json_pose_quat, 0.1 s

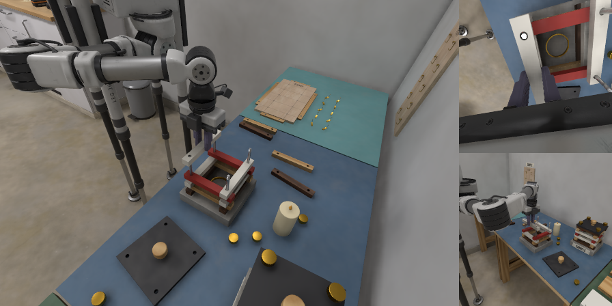R 590 -67 186, 0 0 -100, 95 31 0, 21. Base. Camera 985 -347 613, -52 51 -69, 66 75 6
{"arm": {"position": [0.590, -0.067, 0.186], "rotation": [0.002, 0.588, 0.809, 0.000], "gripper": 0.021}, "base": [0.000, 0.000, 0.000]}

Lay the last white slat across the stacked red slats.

{"arm": {"position": [0.590, -0.067, 0.151], "gripper": 0.013}}
